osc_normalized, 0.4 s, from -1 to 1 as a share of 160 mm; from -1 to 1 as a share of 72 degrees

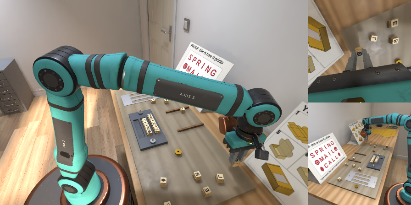R 726 -173 916, 0 0 -100, -99 -12 0, 19. Camera 424 -503 1419, 6 81 -58, 100 -9 -2

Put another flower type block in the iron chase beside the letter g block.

[-0.487, 0.504, 0.005, -0.005, -0.002, 0.026, 0.76]
